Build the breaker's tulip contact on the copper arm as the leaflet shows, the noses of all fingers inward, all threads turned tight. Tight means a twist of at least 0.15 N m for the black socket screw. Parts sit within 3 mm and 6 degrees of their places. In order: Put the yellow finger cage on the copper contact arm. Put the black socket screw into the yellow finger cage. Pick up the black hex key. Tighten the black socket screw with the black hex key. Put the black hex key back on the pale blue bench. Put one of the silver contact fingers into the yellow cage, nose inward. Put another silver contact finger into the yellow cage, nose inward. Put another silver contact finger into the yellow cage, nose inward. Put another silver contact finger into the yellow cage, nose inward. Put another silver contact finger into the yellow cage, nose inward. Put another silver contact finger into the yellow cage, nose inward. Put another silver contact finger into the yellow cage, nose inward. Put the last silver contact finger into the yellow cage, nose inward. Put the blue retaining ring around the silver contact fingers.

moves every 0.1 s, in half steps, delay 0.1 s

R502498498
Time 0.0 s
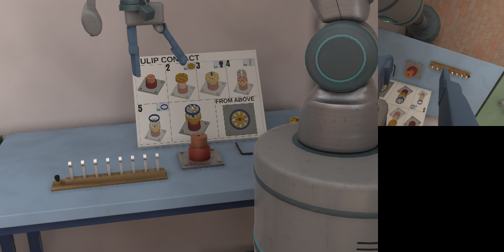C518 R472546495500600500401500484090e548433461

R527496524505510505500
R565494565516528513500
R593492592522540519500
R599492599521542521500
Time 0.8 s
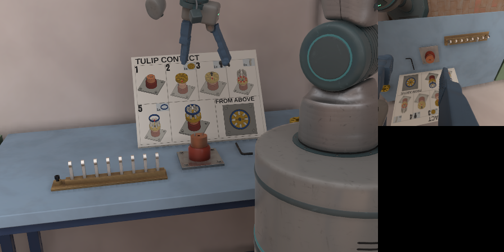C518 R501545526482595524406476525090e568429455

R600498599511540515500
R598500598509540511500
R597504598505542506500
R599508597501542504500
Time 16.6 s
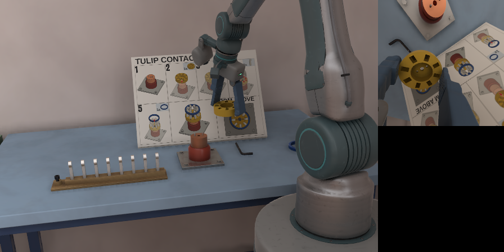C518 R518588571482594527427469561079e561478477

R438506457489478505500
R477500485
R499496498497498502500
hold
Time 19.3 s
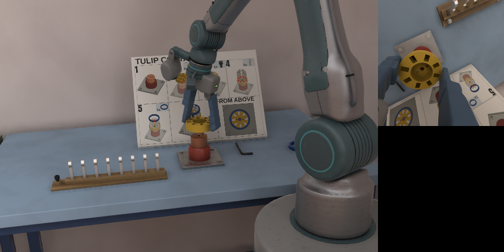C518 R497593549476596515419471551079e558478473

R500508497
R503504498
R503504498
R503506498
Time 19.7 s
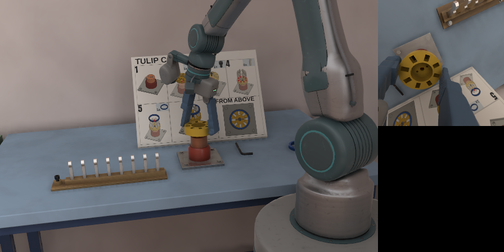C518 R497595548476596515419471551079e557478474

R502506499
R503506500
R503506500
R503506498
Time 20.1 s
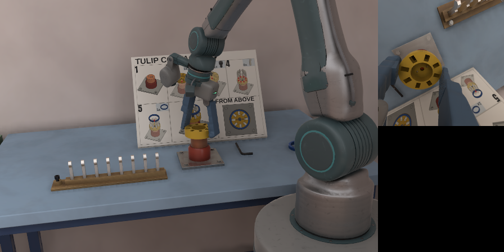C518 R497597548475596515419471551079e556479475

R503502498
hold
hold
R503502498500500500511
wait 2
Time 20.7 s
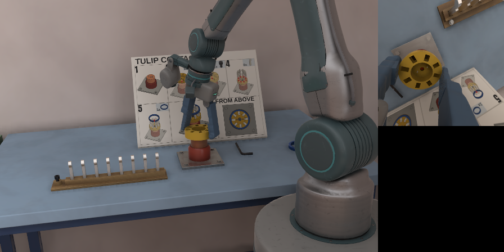C518 R497598548475596515419471551080e556479475

hold
R503492498
R502480499
R500464500
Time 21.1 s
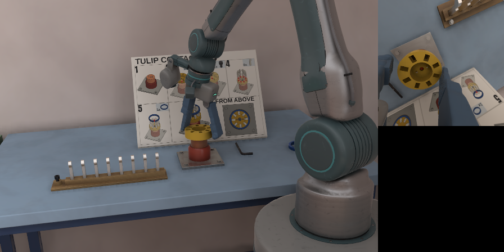C518 R497598548475596515419471551090e556479475

R499454498
R500460497
R502480499
hold
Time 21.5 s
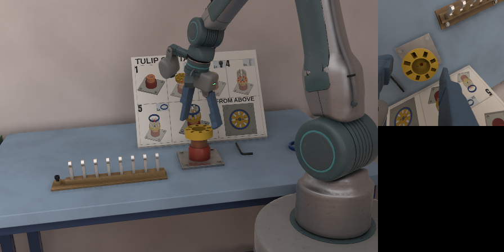C518 R496590548476596515419471551090e558478472

hold
hold
R454494479503514508460
R406490459505526514460
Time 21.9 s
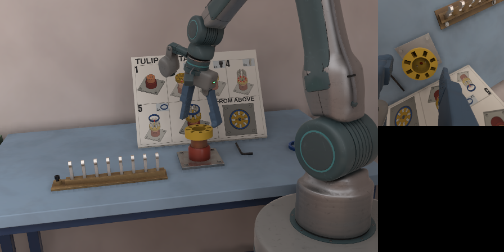C518 R496589548476596515419471551090e558478472

R384490449504532515460
R384490450504532516460
R385494451498532517460
R386498450493530518471
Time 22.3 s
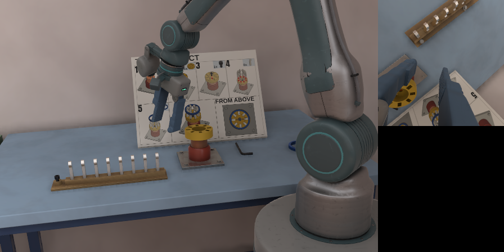C518 R474588539470592524435462566047e553478469

R386502449490528515500
R387504447485528512500
R388508447485530503500
R391512450487532489500
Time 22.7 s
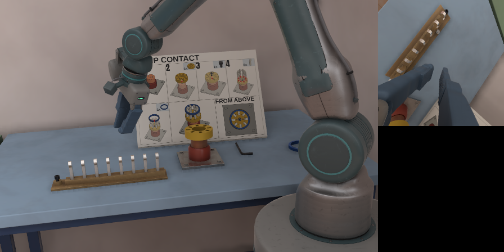C518 R449589528467591524456462581018e541481470

R395516450491536475500
R400518452496536463500
R416520458501532459500
R432518465504526462500
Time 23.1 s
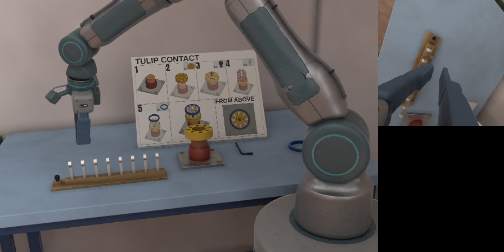C518 R425592518490597524473474593018e515495471

R446518471503524466500
R462532478503518474500
R479548487503510484500
R496556494
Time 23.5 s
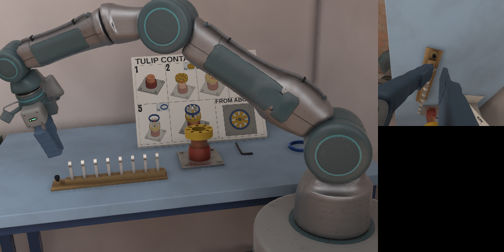C518 R412598511519595525485478596018e491519471

R506554498
R506532500500500500500
R502508500
R502498498
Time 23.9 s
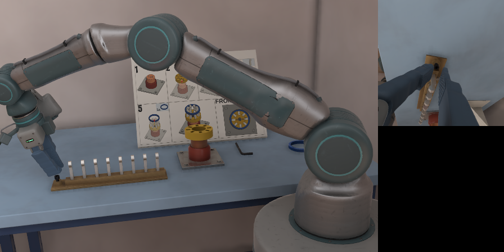C518 R412609511523594526485477596018e487525471

hold
hold
hold
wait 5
R510504500
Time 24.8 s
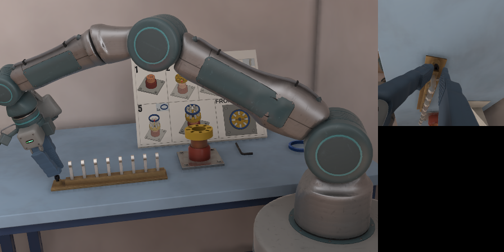C518 R412609511523594526485477596018e487525471

R516512500
R516516500
R510516498
R506516498500502500500
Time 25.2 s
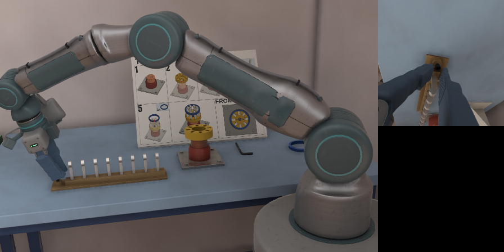C518 R414612511522594526485477596018e488523472

R504512496
hold
R502498498
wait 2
R502498498500500500482
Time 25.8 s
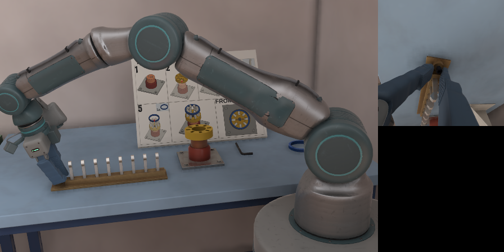C518 R414615511523594525486477596018e488524472

hold
hold
hold
hold
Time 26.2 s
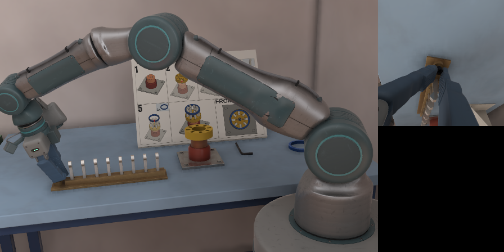C518 R414615511523594525486477596010e488524472

hold
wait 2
R502488498
R502472498
R498438498
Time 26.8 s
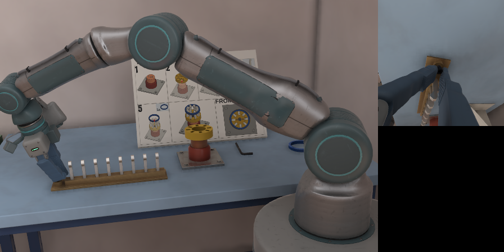C518 R414613511523594525486477596010e488524472

R496408498500498502500
R502400502498496506500
R516410508498490510500
R540438517496482520500
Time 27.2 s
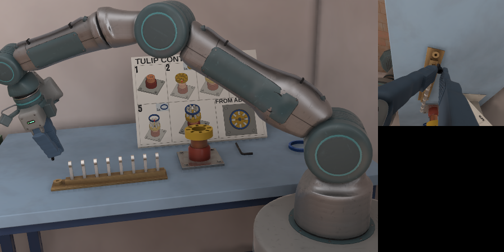C518 R414596511519595525484478596010e491518471

R561460523495474530500
R582472527495466536500
R596476534496460540500
R608480538500456537500
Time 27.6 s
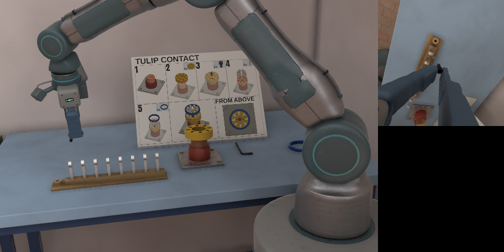C518 R428587517492597523468476592010e514496471

R615484541505456525500
R617488541511458511500
R620492542514462498500
R621494542518462489500
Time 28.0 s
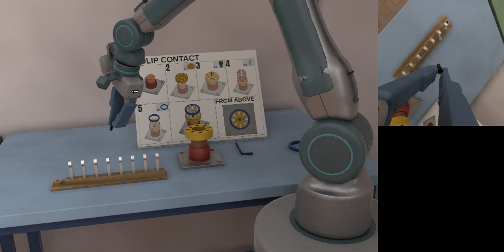C518 R452584526470593521446465576010e542481469

R621494542518462483500
R621496543517464478500
R624500544518464473500
R625504545519464473500
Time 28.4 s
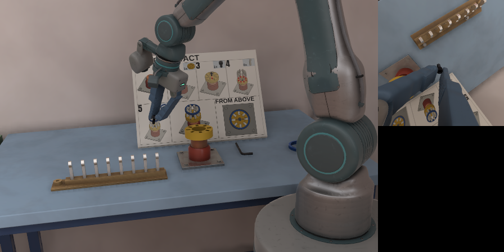C518 R479584536474593526423464553010e556477465

R624504545515464471500
R604512538513470473500
R567526525509480480500
R532532510503490489500
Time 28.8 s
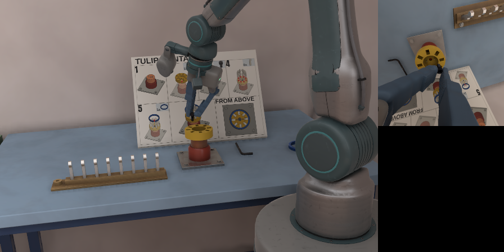C518 R502586545484594530408475529010e564475462

R510526502
R502514499502500499500
hold
hold
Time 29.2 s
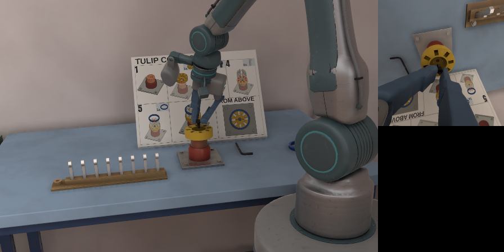C518 R505592546486594531406477526010e562476464

hold
R502498499
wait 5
R502500499
R501504502
R500510500
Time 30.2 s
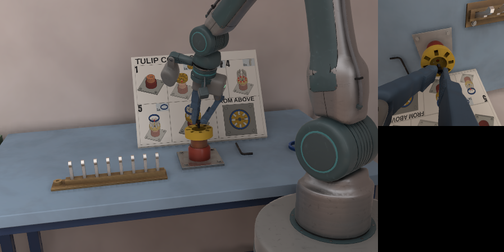C518 R505592546486594531406477526010e562476464

R502512499
R503510497
R503508497
R502504499
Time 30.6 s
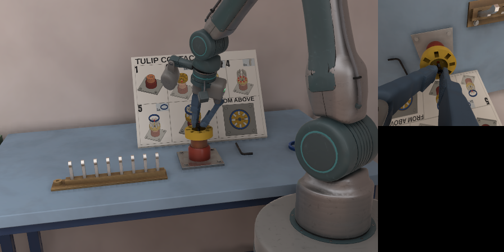C518 R504594546486594531406477526010e561476466

R502502499
hold
hold
hold
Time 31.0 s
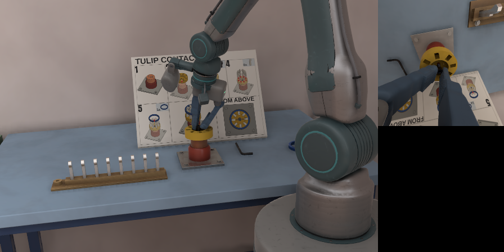C518 R504596546486594531406477526010e560476466

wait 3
R502498499500500500510
R502498499500500500505
hold
hold
R502496499
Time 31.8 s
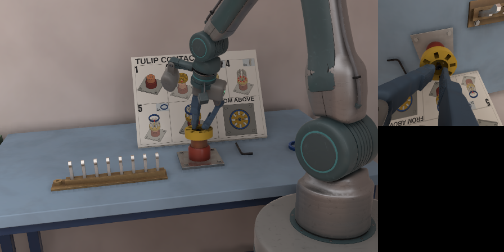C518 R504595546486594531406477526015e560476466

R502488499
R501478497
R501470497
R501474497
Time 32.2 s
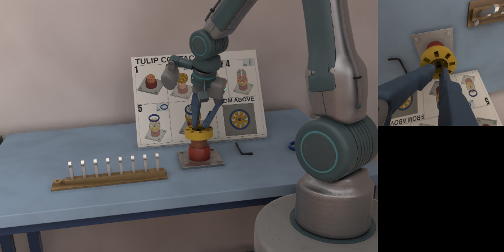C518 R504593546486594531406477526015e561476465

R502486499
hold
hold
hold
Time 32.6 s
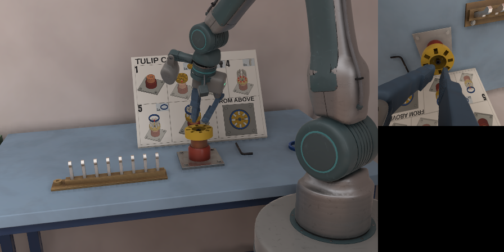C518 R505590546486594531406477526015e562476464

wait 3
R556494508498482495518
R608498517491464491500
R622522519480458492500
R605552513467460494500
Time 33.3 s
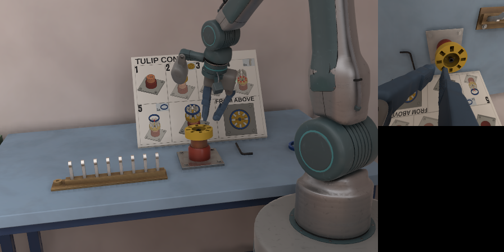C518 R516590548485595527403481514015e566475463

R579570508467468496500
R557572505474478498500
R532568499484488499500
R512558496
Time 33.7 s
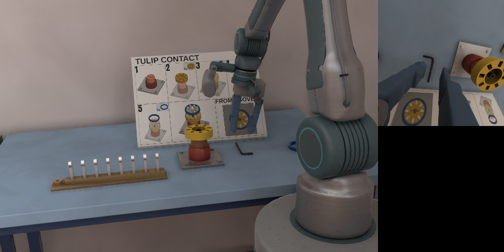C518 R534604550484599501402484494033e564479479

R502534496
hold
hold
hold
